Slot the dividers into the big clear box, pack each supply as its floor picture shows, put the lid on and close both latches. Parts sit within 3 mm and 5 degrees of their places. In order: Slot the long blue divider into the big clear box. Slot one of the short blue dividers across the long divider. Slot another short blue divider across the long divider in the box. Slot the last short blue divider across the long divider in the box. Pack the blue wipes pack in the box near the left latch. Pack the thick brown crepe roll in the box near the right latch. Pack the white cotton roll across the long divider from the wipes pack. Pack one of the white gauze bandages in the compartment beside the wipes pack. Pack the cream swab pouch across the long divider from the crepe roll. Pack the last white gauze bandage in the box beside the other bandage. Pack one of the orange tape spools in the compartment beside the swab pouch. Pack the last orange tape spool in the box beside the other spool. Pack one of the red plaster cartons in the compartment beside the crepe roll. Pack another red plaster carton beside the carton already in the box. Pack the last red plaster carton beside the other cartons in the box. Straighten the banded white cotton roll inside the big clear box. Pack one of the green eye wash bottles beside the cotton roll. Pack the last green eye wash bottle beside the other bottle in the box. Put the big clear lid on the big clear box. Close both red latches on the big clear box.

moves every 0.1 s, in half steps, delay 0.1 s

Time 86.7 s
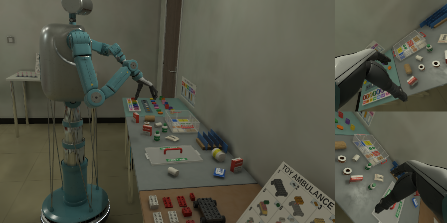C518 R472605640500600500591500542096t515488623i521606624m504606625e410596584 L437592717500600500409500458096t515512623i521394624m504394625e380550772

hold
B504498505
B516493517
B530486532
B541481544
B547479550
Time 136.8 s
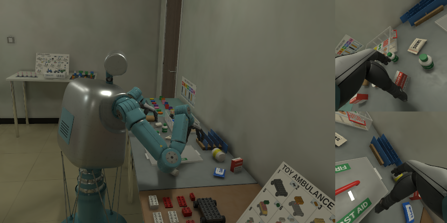C518 R543651591500600500580500560096t515488623i521606624m504606625e510644518 L477652667500600500420500440096t515512623i521394624m504394625e419631708

hold
hold
hold
B503506492
B511519476
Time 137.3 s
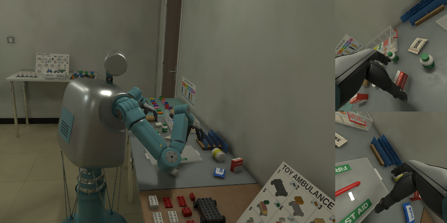C518 R543651591500600500580500560096t515488623i521606624m504606625e509644518 L477652667500600500420500440096t515512623i521394624m504394625e420631709

B519532458
B524540448
B524540447
B520534455
B513522471
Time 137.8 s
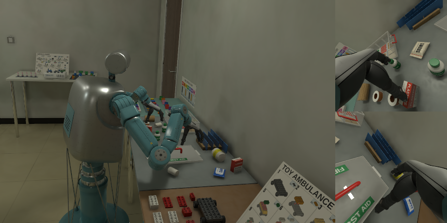C518 R541651589500600500589500546096t515488623i521606624m504606625e494644523 L489652675500600500411500454096t515512623i521394624m504394625e440631726

hold
hold
hold
hold
hold
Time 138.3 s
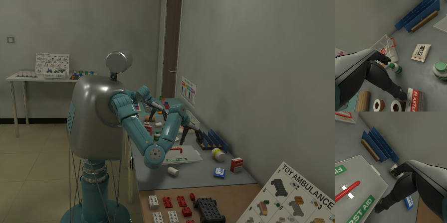C518 R540651588500600500590500543096t515488623i521606624m504606625e493644524 L491652675500600500409500457096t515512623i521394624m504394625e443631728

hold
hold
B500500496
B499500486
B499500472
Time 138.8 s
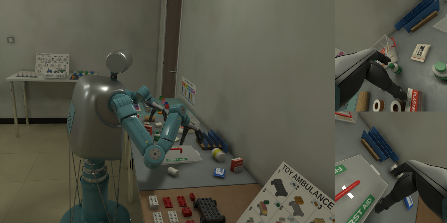C518 R540651586500600500591500541096t515488623i521606624m504606625e491644522 L492652674500600500409500459096t515512623i521394624m504394625e444631727

B499500460
B498499449
B497499440
B497499433
B497500429
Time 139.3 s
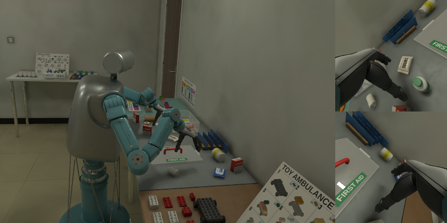C518 R529651553500600500598500519096t515488623i521606624m504606625e470644505 L503652650500600500402500481096t515512623i521394624m504394625e466631715

B497500427
B497500427
B498499429
B498499434
B498499441
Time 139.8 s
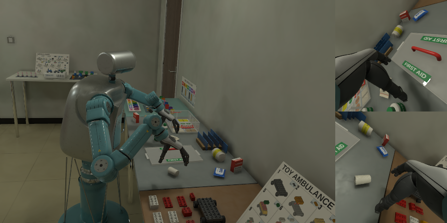C518 R511651523500600500600500494096t515488623i521606624m504606625e438644489 L509652623500600500400500506096t515512623i521394624m504394625e491631693

B498500450
B498500461
B499500473
B499500485
hold
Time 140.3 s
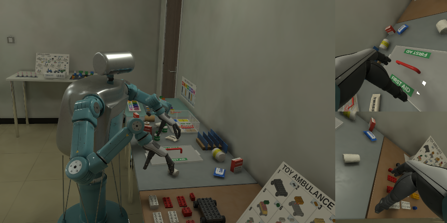C518 R497651509500600500598500481096t515488623i521606624m504606625e421644485 L509652608500600500402500519096t515512623i521394624m504394625e501631679

hold
hold
hold
hold
B499501500
B496508501
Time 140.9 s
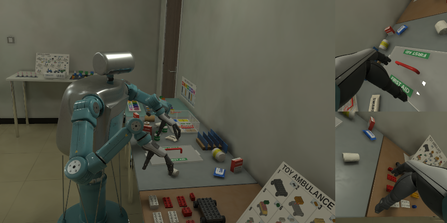C518 R497651509500600500598500481096t515488623i521606624m504606625e421644485 L509652609500600500402500519096t515512623i521394624m504394625e501631680

B490520502
B486529502
B487527502
B492515501
hold
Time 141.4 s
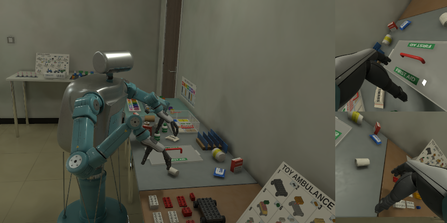C518 R494650523500600499598500482096t515488623i521606624m504606625e418644498 L506652622500600499402500518096t515512623i521394624m504394625e497631693

hold
hold
hold
hold
hold
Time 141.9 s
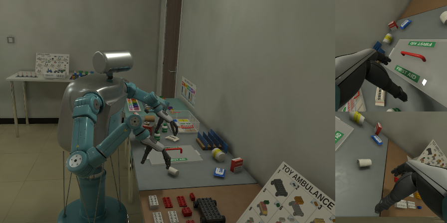C518 R494651522500600500598500482096t515488623i521606624m504606625e418644497 L506652621500600500402500518096t515512623i521394624m504394625e497631692

B503495507
B509484522
B517472540
B522464551
B523463553
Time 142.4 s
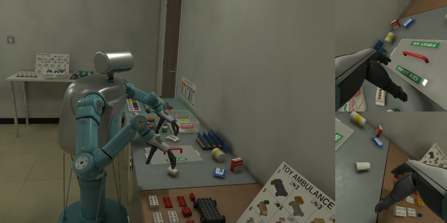C518 R506651521500600500600500490096t515488623i521606624m504606625e436644489 L509652621500600500401500510096t515512623i521394624m504394625e493631691

B520468546
B514478531
B505491512
hold
hold
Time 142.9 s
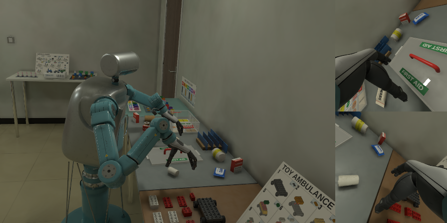C518 R523651522500600500600500502096t515488623i521606624m504606625e453644482 L513653621500600500400500498096t515512623i521394624m504394625e490631689

hold
hold
hold
hold
B501495500
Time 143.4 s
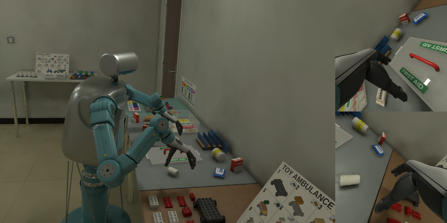C518 R522651522500600500600500502096t515488623i521606624m504606625e452644483 L513652622500600500400500498096t515512623i521394624m504394625e490631690

B502483500
B504471499
B505467499
B504475499
hold
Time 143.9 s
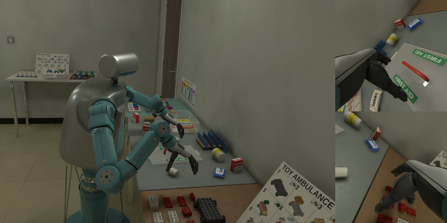C518 R524651508500600500600500501096t515488623i521606624m504606625e454644470 L515652608500600500400500499096t515512623i521394624m504394625e492631676

hold
hold
hold
hold
hold
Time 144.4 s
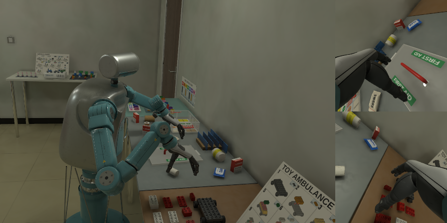C518 R524651509500600500600500501096t515488623i521606624m504606625e454644470 L515652609500600500400500499096t515512623i521394624m504394625e492631677

hold
B498502493
B495508477
B491515460
B489519449
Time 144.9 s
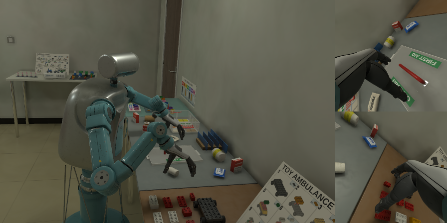C518 R517651505500600500600500495096t515488623i521606624m504606625e444644470 L514652605500600500400500505096t515512623i521394624m504394625e496631674

B489519448
B490517455
B493511471
B498504489
hold
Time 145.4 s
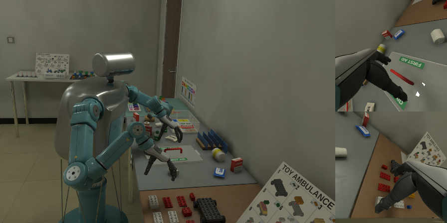C518 R500650498500600500598500481096t515488623i521606624m504606625e424644474 L511652598500600500402500519096t515512623i521394624m504394625e503631668

hold
hold
hold
hold
hold
B498505500
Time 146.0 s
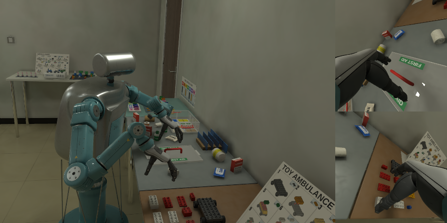C518 R501651498500600500598500482096t515488623i521606624m504606625e424644473 L512652597500600500402500518096t515512623i521394624m504394625e503631668

B493517499
B487531498
B481542498
B478548498
B478550497
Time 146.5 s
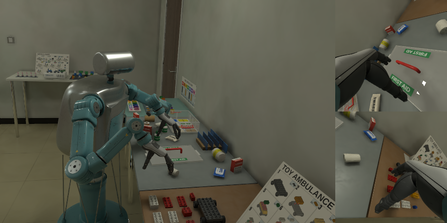C518 R496651516500600500598500481096t515488623i521606624m504606625e419644492 L507652615500600500402500519096t515512623i521394624m504394625e499631686

B481546497
B485536498
B490523499
B496509499
hold
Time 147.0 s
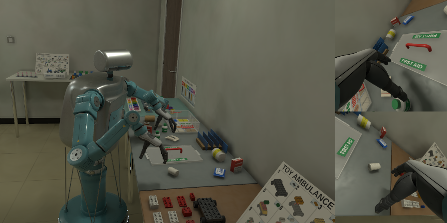C518 R491650534500600499598500480096t515488623i521606624m504606625e415644510 L503652633500600499402500520096t515512623i521394624m504394625e496631704

hold
hold
hold
hold
hold
L509488497e508480501
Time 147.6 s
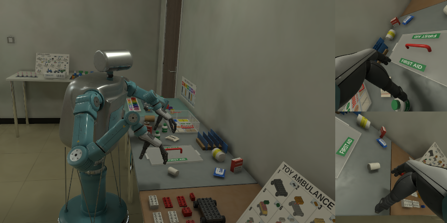C518 R491651533500600500598500480096t515488623i521606624m504606625e415644509 L504652632500600500402500520096t515512623i521394624m504394625e496631703

L520474496e518458504
L532464494e523440506
L536462493e521434507
L529466495e515444505
L518474496e509464503
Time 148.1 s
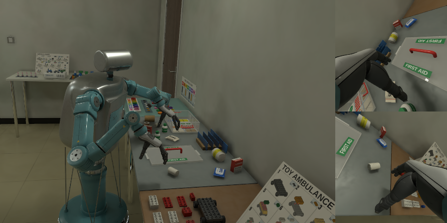C518 R491651533500600500598500480096t515488623i521606624m504606625e415644509 L511644631500600500402500520096t515512623i521394624m504394625e501617705

L511486497e504482501
L504496499
hold
hold
L500500500
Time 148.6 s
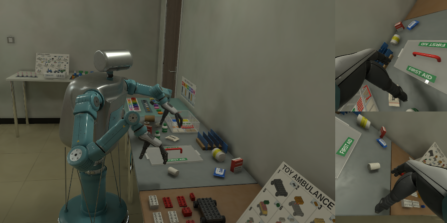C518 R491651533500600500598500480096t515488623i521606624m504606625e415644509 L512642631500600500402500520096t515512623i521394624m504394625e501615705

hold
B500500502
B500501510
B500502521
B500504531
B500505541
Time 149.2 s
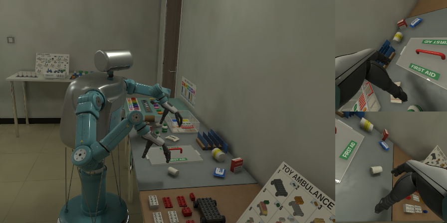C518 R497651540500600500599500486096t515488623i521606624m504606625e422644512 L512642638500600500401500514096t515512623i521394624m504394625e497615712

B500506550
B500507558
B500508565
B500508570
B499508574
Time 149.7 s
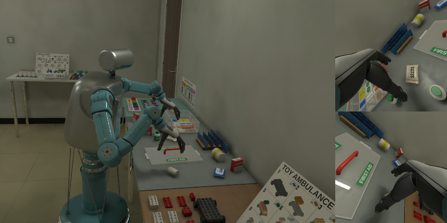C518 R516651570500600500600500509096t515488623i521606624m504606625e450644526 L509642670500600500400500491096t515512623i521394624m504394625e477615737

B499509576
B500510577
B500509577
B499509575
B499509572
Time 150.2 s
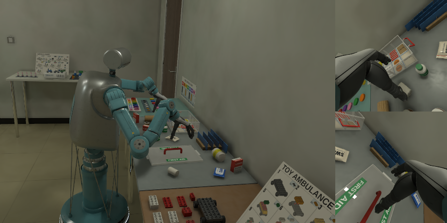C518 R530651614500600500593500538096t515488623i521606624m504606625e479644552 L493642707500600500407500462096t515512623i521394624m504394625e443615763

B500508567
B500507560
B500506552
B500505544
B500504535
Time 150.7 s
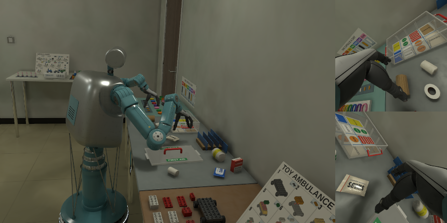C518 R531651648500600500582500557096t515488623i521606624m504606625e495644577 L475642731500600500418500443096t515512623i521394624m504394625e414615774

B500503525
B500502514
hold
hold
hold
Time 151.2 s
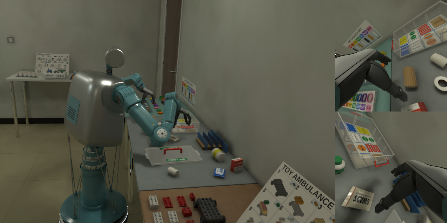C518 R530651656500600500579500561096t515488623i521606624m504606625e498644583 L470642736500600500421500439096t515512623i521394624m504394625e407615776

hold
hold
R500504500 L500504500e503514497
R502518501e504506493 L502518501e509556491
R502536501e511516487 L502536501e516594482
R502548501499500502500e511524485 L502548501499500502500e518588491
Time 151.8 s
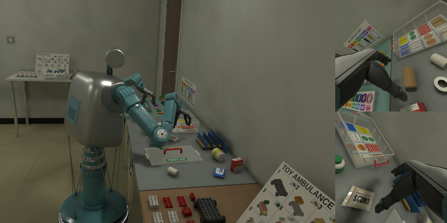C518 R530653656500600500579500561096t515488623i521606624m504606625e498646581 L470645736500600500421500439096t515512623i521394624m504394625e409625774

R500546500e511524485 L500546500e515554505
R498532499e515518486 L498532499e516528514
R498516499501500498500e513504485 L498516499501500498500e511510512
R500502500e508492490
L498498499
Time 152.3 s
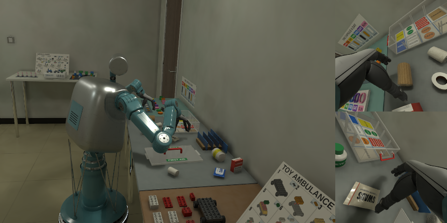C518 R531662656500600500579500561096t515488623i521606624m504606625e502648577 L471654736500600500421500439096t515512623i521394624m504394625e412633776

L498500499
hold
hold
B498505499
B493517499
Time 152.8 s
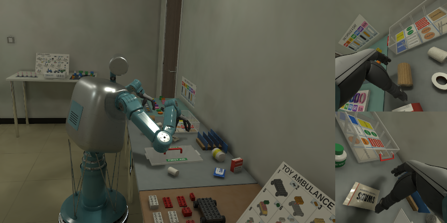C518 R530662656500600500579500561096t515488623i521606624m504606625e501648578 L470654736500600500421500439096t515512623i521394624m504394625e411633776

B487530498
B485536498
B487531498
B492518498
hold
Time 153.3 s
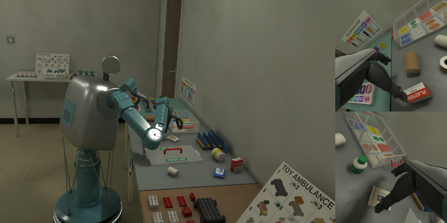C518 R515662663501600500580500560096t515488623i521606624m504606625e486648585 L456654744500600499420500440096t515512623i521394624m504394625e397633784

hold
hold
hold
hold
hold
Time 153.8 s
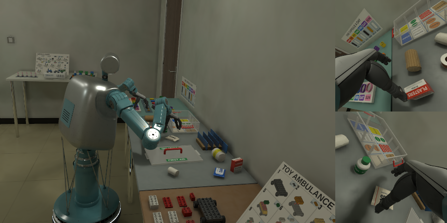C518 R516662663500600500580500560096t515488623i521606624m504606625e486648585 L456654743500600499420500440096t515512623i521394624m504394625e398633784

B501500498
B505498488
B513495471
B520493455
B524492446
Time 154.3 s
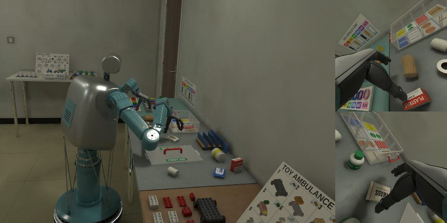C518 R522662650500600500585500552096t515488623i521606624m504606625e485648577 L472654736500600499414500448096t515512623i521394624m504394625e413633783

B523492447
B519493456
B512495473
hold
hold
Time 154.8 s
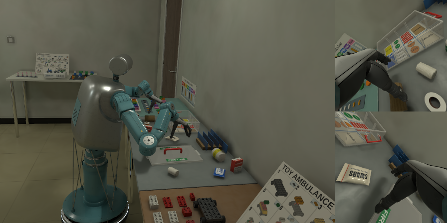C518 R529662636500600500591500542096t515488623i521606624m504606625e483648566 L488654727500600500409500458096t515512623i521394624m504394625e439633779

hold
hold
hold
hold
hold
B502507500
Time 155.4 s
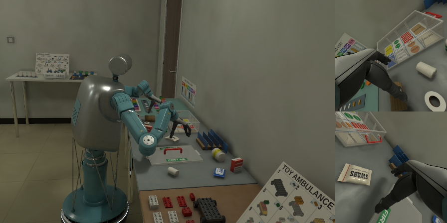C518 R528662636500600500591500542096t515488623i521606624m504606625e483648566 L487654727500600499409500458096t515512623i521394624m504394625e438633780

B505520499
B507530499
B508530499
B505519499
hold
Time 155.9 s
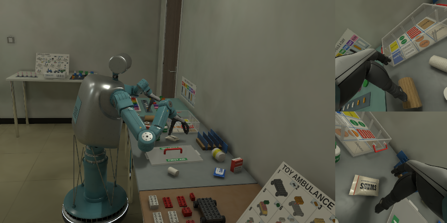C518 R525662649500600499591500542096t515488623i521606624m504606625e480648578 L485654740500600499409500458096t515512623i521394624m504394625e436633792

hold
hold
hold
hold
hold
R508496484
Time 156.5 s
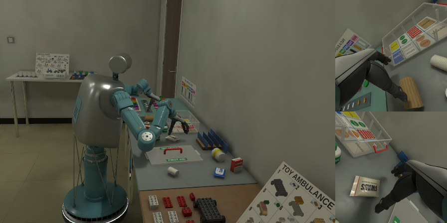C518 R525662648500600500591500542096t515488623i521606624m504606625e480648578 L485654739500600499409500458096t515512623i521394624m504394625e436633792

R515494467
R523492451
R525490445
R522492454
R515494467
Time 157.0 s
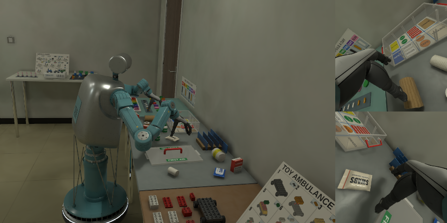C518 R530660638500600500591500542096t515488623i521606624m504606625e474645572 L485654739500600499409500458096t515512623i521394624m504394625e436633792

R508496482
hold
hold
hold
B498501505
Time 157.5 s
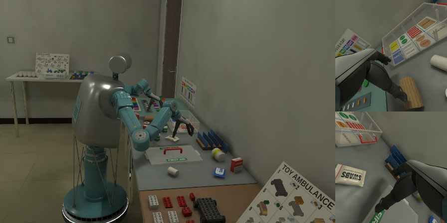C518 R532659634500600500591500542096t515488623i521606624m504606625e473645571 L485654739500600499409500458096t515512623i521394624m504394625e436633792

B491503519
B483505537
B477508550
B475509554
B477508550
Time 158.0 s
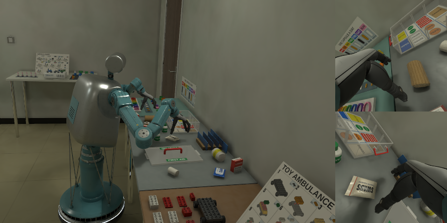C518 R526659654500600500584500554096t515488623i521606624m504606625e477645583 L464654751500600499416500446096t515512623i521394624m504394625e409633796

B482505538
B491503519
hold
hold
hold
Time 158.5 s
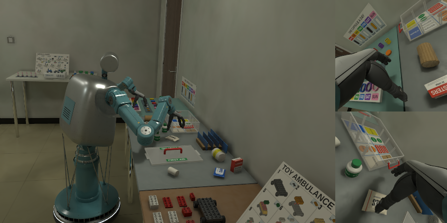C518 R522659663500600500580500560096t515488623i521606624m504606625e478645589 L454654756500600499420500440096t515512623i521394624m504394625e395633797

hold
hold
hold
B500498500
B499489500
B497475500
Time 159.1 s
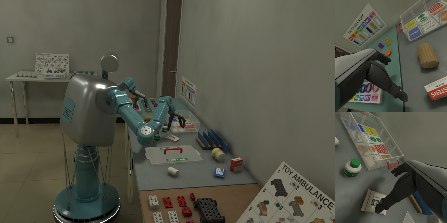C518 R523659661500600499580500560096t515488623i521606624m504606625e479645588 L455654754500600499420500440096t515512623i521394624m504394625e396633795

B495461499
B494450499
B493445499
B493446500
B494451500
